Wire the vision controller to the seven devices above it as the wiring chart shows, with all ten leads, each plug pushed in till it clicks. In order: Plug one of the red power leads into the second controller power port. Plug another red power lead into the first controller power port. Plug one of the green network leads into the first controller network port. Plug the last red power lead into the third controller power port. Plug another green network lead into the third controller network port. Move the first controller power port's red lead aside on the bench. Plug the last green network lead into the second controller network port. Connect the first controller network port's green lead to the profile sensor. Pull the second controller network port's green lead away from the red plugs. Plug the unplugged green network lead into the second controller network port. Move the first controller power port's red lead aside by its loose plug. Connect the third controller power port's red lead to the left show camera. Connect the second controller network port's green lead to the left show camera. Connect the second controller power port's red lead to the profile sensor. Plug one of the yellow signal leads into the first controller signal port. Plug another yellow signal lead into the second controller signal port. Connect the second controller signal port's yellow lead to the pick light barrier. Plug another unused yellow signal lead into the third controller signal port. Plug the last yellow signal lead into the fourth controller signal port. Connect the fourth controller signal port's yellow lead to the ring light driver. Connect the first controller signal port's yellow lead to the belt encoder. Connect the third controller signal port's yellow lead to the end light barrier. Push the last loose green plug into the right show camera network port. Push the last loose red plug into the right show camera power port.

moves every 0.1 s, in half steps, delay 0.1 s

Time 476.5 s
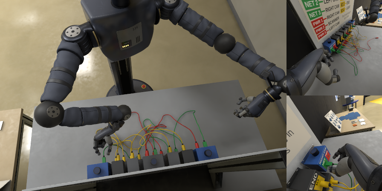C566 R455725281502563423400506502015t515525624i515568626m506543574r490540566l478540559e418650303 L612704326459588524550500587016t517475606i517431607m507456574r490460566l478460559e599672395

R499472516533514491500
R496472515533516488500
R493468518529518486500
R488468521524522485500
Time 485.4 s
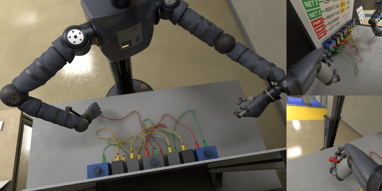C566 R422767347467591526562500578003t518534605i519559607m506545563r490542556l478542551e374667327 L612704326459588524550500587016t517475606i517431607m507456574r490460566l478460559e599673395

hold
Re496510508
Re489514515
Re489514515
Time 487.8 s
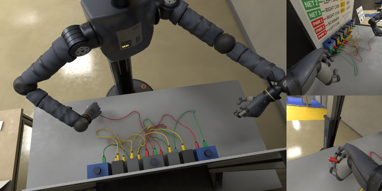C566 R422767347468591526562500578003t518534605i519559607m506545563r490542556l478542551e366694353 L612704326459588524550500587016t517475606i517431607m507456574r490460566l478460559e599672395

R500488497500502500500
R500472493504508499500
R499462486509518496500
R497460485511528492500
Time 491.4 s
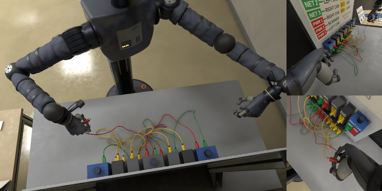C566 R431723314505585553539547421003t518534605i519559608m506545563r490542556l478542551e358679358 L612704326459588524550500587016t517475606i517431607m507456574r490460566l478460559e599672395

R507502472518534504500
R508502474517534503500
R507504475514534499500e504470475
R507504475513534498500
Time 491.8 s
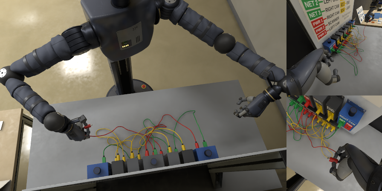C566 R434723308517577561518559421003t518534605i519559608m506545563r490542556l478542551e359672350 L612704326459588524550500587016t517475606i517431607m507456574r490460566l478460559e599672395

R505504476513536498500
R505502476510536497500
R505502479509536499500
R505502479508538497500
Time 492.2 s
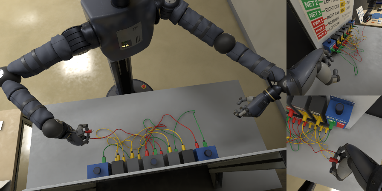C566 R435724303536571561498566425003t518534605i519559608m506545563r490542556l478542551e360669348 L612704326459588524550500587016t517475606i517431607m507456574r490460566l478460559e599672395

R506504481505538496500
R504504482505538496500
R505504484502538496500
R505504484500536497500
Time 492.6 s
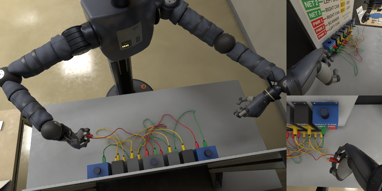C566 R437725298554567551478570432003t518534605i519559608m506545563r490542556l478542551e359672350 L612704326459588524550500587016t517475606i517431607m507456574r490460566l478460559e599672395

R504504485502536499500e498504507
R507504485500538497500
R507506485500538497500
R505506486499538498500
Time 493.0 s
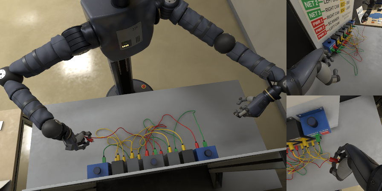C566 R439726294568565534461571441003t518534605i519559608m506545563r490542556l478542551e359674351 L612704326459588524550500587016t517475606i517431607m507456574r490460566l478460559e599672395

R506506488499538498500
R507506490500538500500
R506506488498538501500
R506508488497538502500
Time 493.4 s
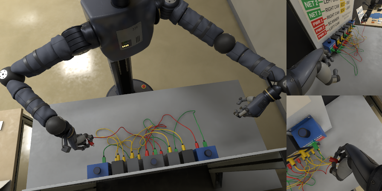C566 R441727291575565512446571454003t518534605i519559608m506545563r490542556l478542551e359675352 L612704326459588524550500587016t517475606i517431607m507456574r490460566l478460559e599672395

R506508491498538501500e503488488
R506508491498538501500
R507510490497538502500
R509510489497538502500e510484473
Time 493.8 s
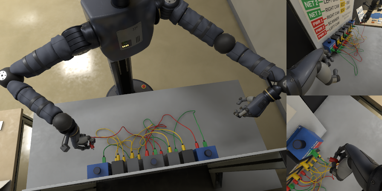C566 R442729287574566489434569471003t518534605i519559608m506545563r490542556l478542551e360672348 L612704326459588524550500587016t517475606i517431607m507456574r490460566l478460559e599672395

R507512485500538503500e516518478
R507514480500538503500e524552482
R512522472498532501500
R513532461498522501500
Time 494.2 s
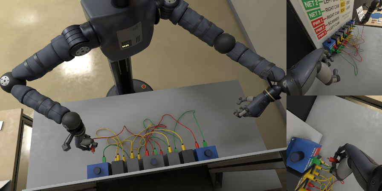C566 R444732283567567468427568489003t518534605i519559608m506545563r490542556l478542551e365681344 L612704326459588524550500587016t517475606i517431607m507456574r490460566l478460559e599673395

R510534460500512503500
R506528468
R503516483500500500500
R501506494
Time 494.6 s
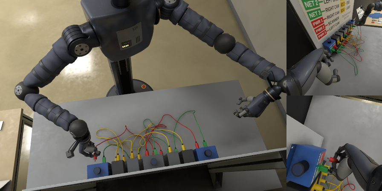C566 R445739274563568463426567495003t518534605i519559608m506545563r490542556l478542551e371690342 L612704326459588524550500587016t517475606i517431607m507456574r490460566l478460559e599673395

hold
hold
hold
R500498497
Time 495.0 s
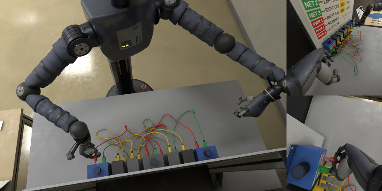C566 R445739274564568463426567495003t518534605i519559608m506545563r490542556l478542551e371690342 L612704326459588524550500587016t517475606i517431607m507456574r490460566l478460559e599672395

R501496494
R502498493
R501500492
R500500490
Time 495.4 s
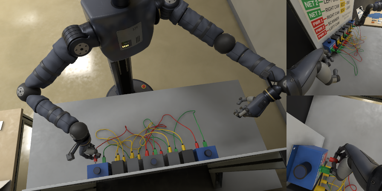C566 R446739273564568463426567495003t518534605i519559608m506545563r490542556l478542551e372691341 L612704326459588524550500587016t517475606i517431607m507456574r490460566l478460559e599672395

R501500492
R501498492
R500498490
R501498492
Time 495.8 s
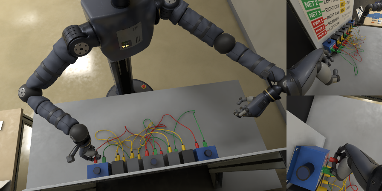C566 R446739271564568463426567495002t517534605i519558607m506545563r490542556l478542551e373692340 L612704326459588524550500587016t517475606i517431607m507456574r490460566l478460559e599673395

hold
hold
R502498489497502500500t503513494i502486492r500501500
R502494486496504501500t504520488i504479485m500500501
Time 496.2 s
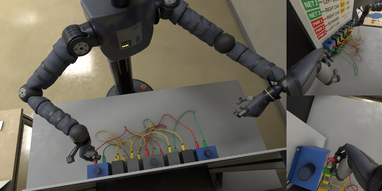C566 R446739271564568463426567495002t517534605i519559607m506545563r490542556l478542551e373692340 L612703326459588524550500587016t517475606i517431607m507456574r490460566l478460559e599672395

R503492483494506499500t505523486i505477483
R505494479494506499500t505524485i506476483
R504494475493504500500m500500499
R502492472493504500500i506475482
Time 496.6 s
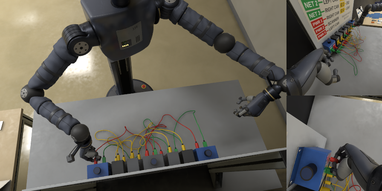C566 R446739270562567458426567496002t516535605i518559607m506545563r490543556l478542551e375694340 L611703327459588524550500587016t517475606i517431607m507456574r490460566l478460559e599673395

R502492469492504499500
R504492472492504499500t505524484
R507490472
R507490475
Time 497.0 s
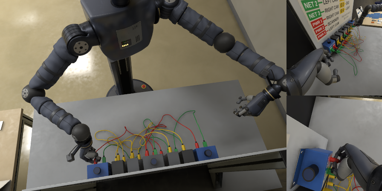C566 R446738268561565454426567496001t514536604i518560608m506545563r490543556l478542551e375695340 L611703327459588524550500587016t517475606i517431607m507456574r490460566l478460559e599673395

R502494486e504508505
R498498497497500500500e501516514
R499500498e501512512
Re502506503
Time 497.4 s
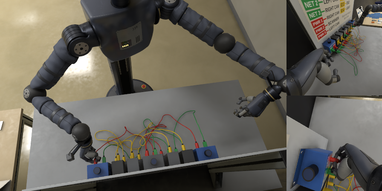C566 R446738268561564454426567495001t515536605i518559608m506545563r490543556l478542551e375697342 L612704326459588524550500587016t517475606i517431607m507456574r490460566l478460559e599672395

hold
hold
Rt506523485
Rt504517492i504481488m500499503r500499502l500499501
R499498496t503502498i501496496m500498507r501496504l501499503
